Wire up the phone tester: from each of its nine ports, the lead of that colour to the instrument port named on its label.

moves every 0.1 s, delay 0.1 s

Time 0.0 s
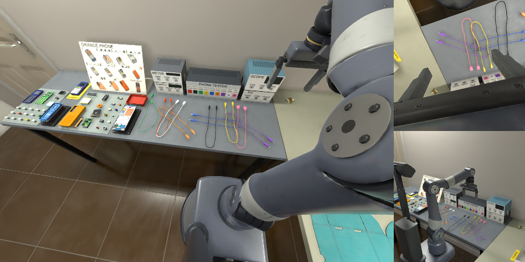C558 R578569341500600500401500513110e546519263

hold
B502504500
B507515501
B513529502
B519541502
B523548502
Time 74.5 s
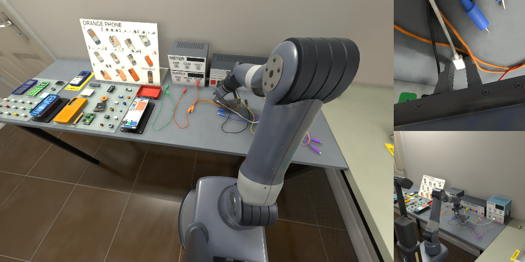C558 R530628388471591530428500431023e545529300

R501500499500500500478
hold
hold
hold
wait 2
R502494499
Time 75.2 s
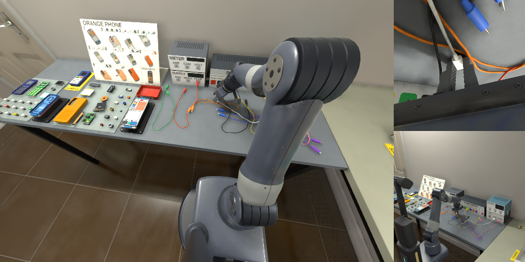C558 R530628388471591530428500431016e545529300

R504486497
R507475492500501500500
R512469487500503500500
R520473478500507500500
R528480470500512500500
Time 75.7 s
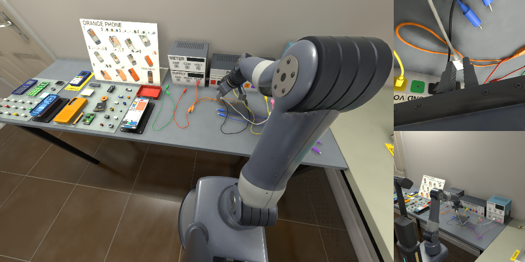C558 R534617384472591531426500433016e546526293

R532487466500516500500
R534492466500517500500
R535496469500517500500
R536497474500517500500
R537497482500517500500
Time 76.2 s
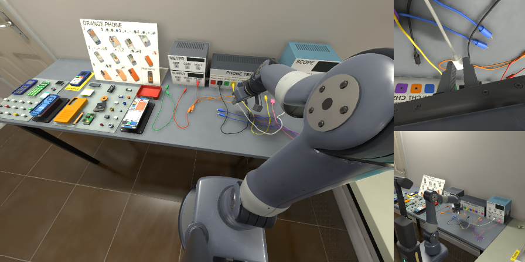C558 R552612367482590539409500458016e547520273

R539498490500518499500
R542499498500518499500
R542499506500517500500
R542499516500517500500
R539500525500516499500
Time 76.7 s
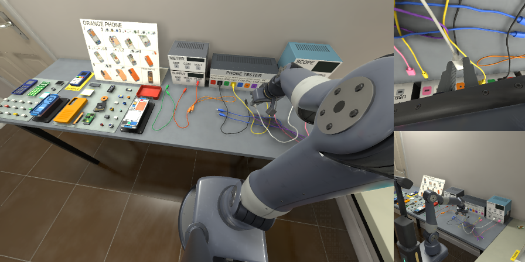C558 R573611365495590542401499490016e548520270

R533500534500513499500
R527499541500510500500
R522501543501508500500
R518504542501506499500
R512510535501504499500
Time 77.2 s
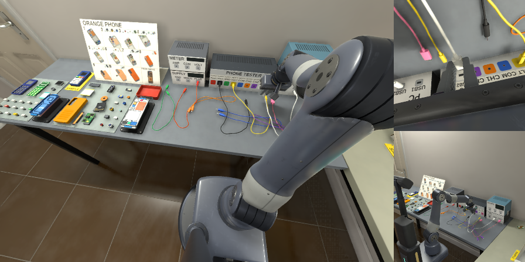C558 R589612385504591542401500511016e556524287

R507516526501502500500
R504515516501501500500
R502512509
R501506503
R501502500500500500500
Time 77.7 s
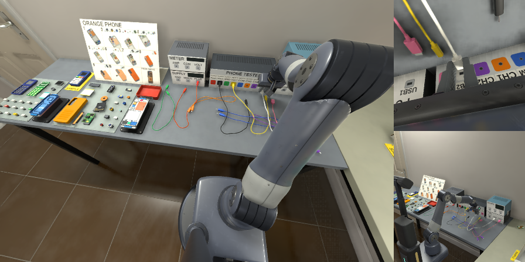C558 R592619396506590543401500514016e560530300

R500499499
hold
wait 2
R502499504499501500500
R503500508499503500500
R502500508
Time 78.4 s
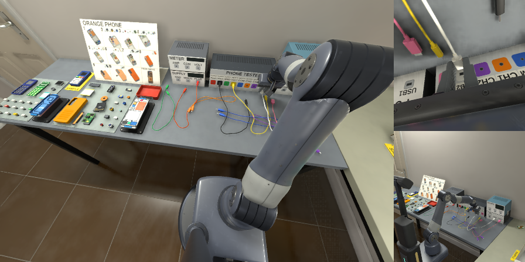C558 R593619397506591542401500514016e561531301

R502499507
R502499507
R501500508
R501499510502500500500
R502499512503500500500
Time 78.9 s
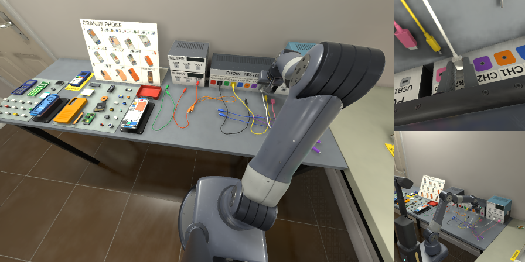C558 R594619401507591541401500516016e562533305

R502499513504500499500
R502499515505501499500
R502499516507501499500
R502499515508501499500
R502499513507501499500
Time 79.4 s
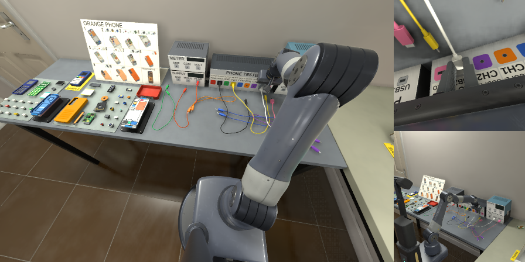C558 R594619404507590542401500516016e562534307

R502499511504501499500
R501499508502501499500
R501499505501501500500
R500499502500500500500
R500499501499500500500
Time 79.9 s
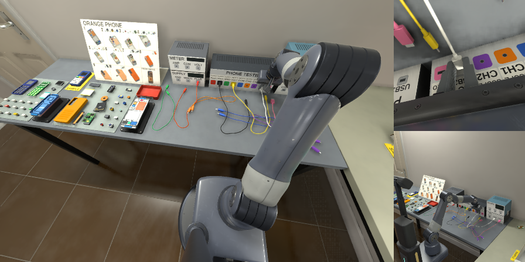C558 R594619403507590542401500517016e562534306

R500499500
hold
hold
R500499500500500500513
hold
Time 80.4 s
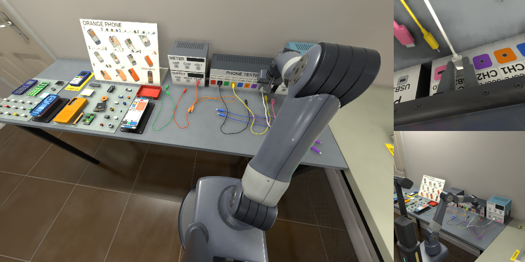C558 R594619403507591541401500517016e562534306

hold
hold
R500497498
R499491495
R497484490500499500500
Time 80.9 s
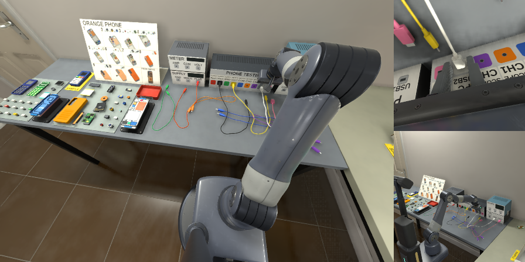C558 R594618402507591541401500516029e562534305

R494477485500497500500
R486479481500490500500
R474488478500481501500
R465497476500474501500
R461501477500470500500
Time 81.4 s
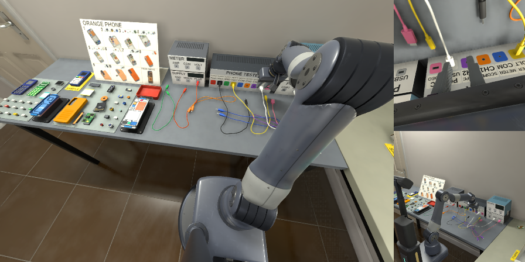C558 R585610393498591542400500496029e558528296

R460502477500469500500
R461503478500469500500
R461503477500469501500
R460503477500469501500
R460503477500469500500
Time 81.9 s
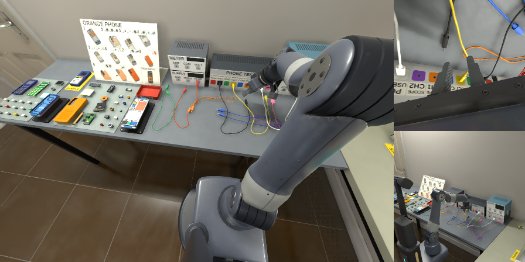C558 R564611381476591535418500442029e554525288

R461503477500469500500
R463503478499470501500
R465502480499472501500
R472502483500477500500
R481501488500485500500
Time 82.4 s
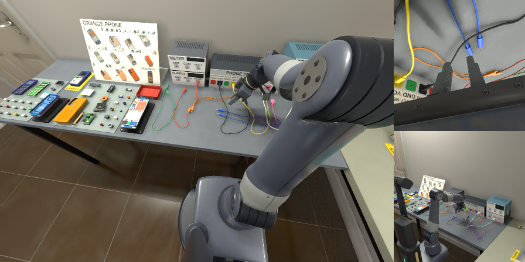C558 R543613370461591516461500408029e551524286

R490501493500492501500
hold
hold
R500499500500500500500
R500499500
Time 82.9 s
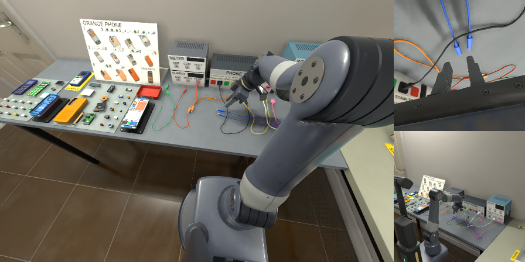C558 R539614367459590512471500404029e549523286

R499502500500500500489
R498506501
R495512501500501500500
R492519502500502500500
R491521502
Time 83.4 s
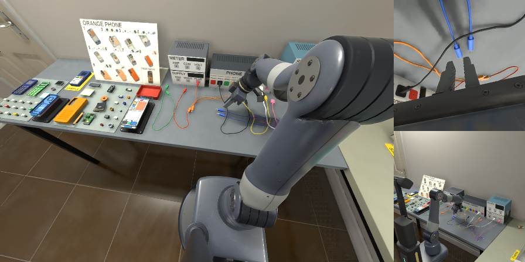C558 R537618368459591512470500404018e549524288

R493518502500501500500
R496515501
R497513500
R497510500
R498505500
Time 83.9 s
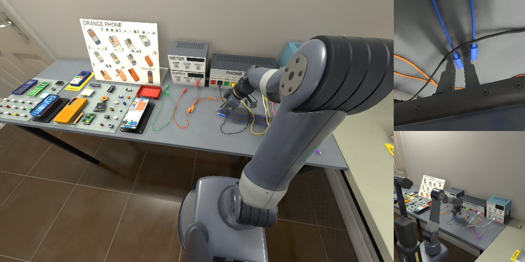C558 R534627369460591513469500405018e549526293

hold
R500500500
R501500500500500500483
hold
hold
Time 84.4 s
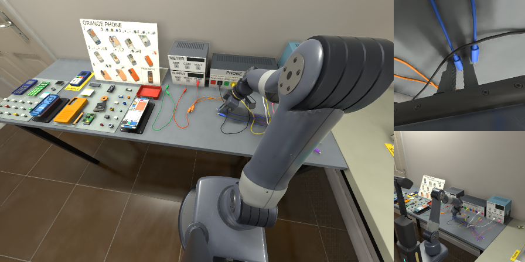C558 R534628369460591513469500405012e549526294

hold
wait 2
R502493499
R505484499500501500500
R510473499500504500500
R514466502500508500500
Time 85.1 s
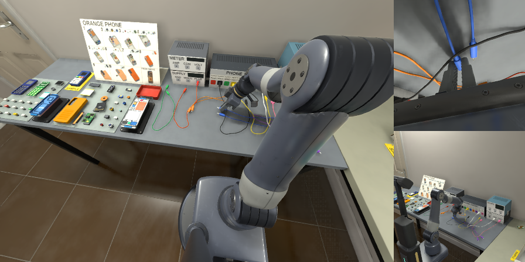C558 R535623369460591513468500405011e549525292

R518471509500518500500
R520480517500527500500
R521488521501532500500
R521492522501533499500
R520494522501532499500
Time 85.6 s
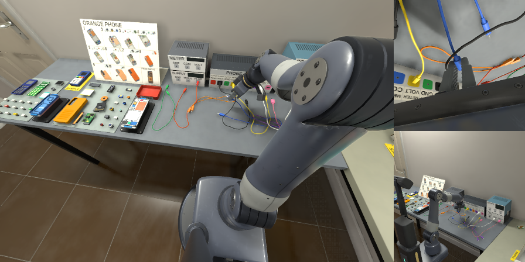C558 R546612377469591529431500428011e549523285

R519496521500532500500
R520498520500532500500
R520500521501532500500
R519501521501532500500
R519504521501531500500
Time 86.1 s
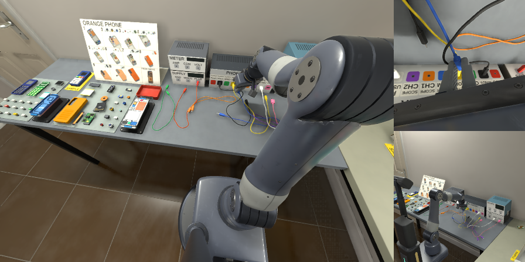C558 R556611388491590542402500479011e549524287

R516511521500525500500
R512518519500517500500
R507518515500509500500
R503514509501504500500
R501508504
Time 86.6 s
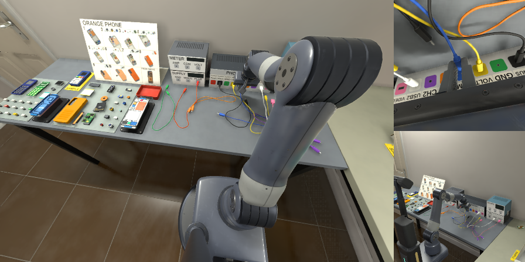C558 R563618398506591542401500513011e549528298

hold
hold
hold
hold
R502499503501500500500
R504499507502500499500
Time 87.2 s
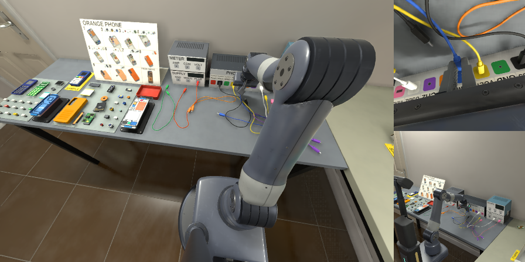C558 R563619399506590543401500514011e550529299

R504499508
R503499507501500500500
R502499507
R501499507501500500500
R501500508
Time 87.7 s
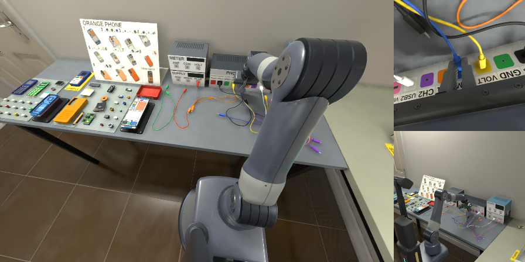C558 R564619404506589544401500514011e550530302

R502499511502500500500
R502498512503500500500
R502498513504500499500
R502498515505500499500
R502498516
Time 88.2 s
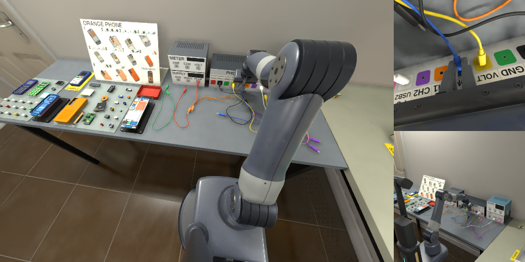C558 R565620407507589545401501514011e551532306

R502498517507500499500
R502498516509500499500
R502498514
R501498511505499500500
R501498508502499500500
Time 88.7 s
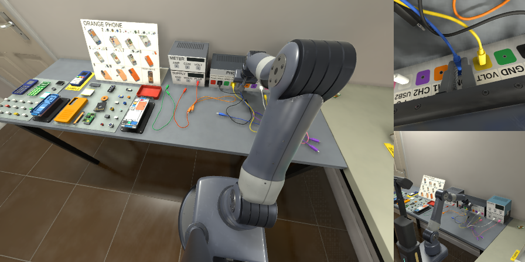C558 R565619408507588547401500514011e551532306

R501498505501500500500
R500499502500500500500
R500499501500500500500
R500499500
hold
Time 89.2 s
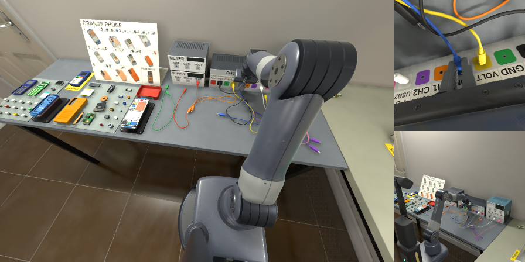C558 R565619407507589545401500514011e551532305

hold
R500499500500500500513
hold
R500499500
hold
R500497498
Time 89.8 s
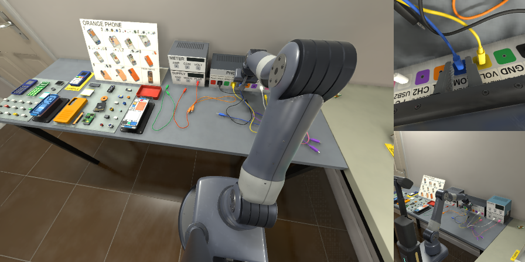C558 R565619407507589545401500514024e551532305

R500491495
R497483491500500500506
R493477487
R481479487500501500500
R466488493500503500500
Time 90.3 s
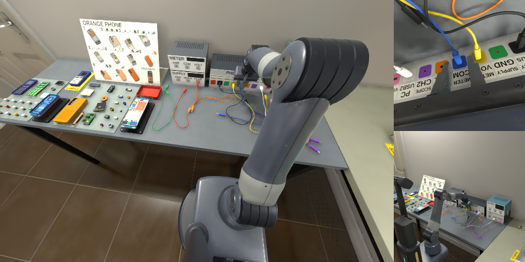C558 R563613404507589545401500514030e550529300

R454496498499503500500
R450501500499503500500
R450502500500504500500
R450503500500504501500
R449503501499504501500
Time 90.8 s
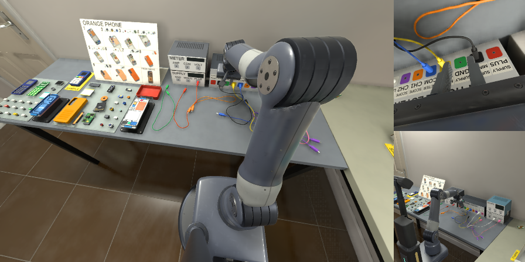C558 R540611402510590543402501520030e541528298

R451502501499504500500
R450502501500503500500
R450502501500503501500
R450503501499504501500
R450502501499504501500
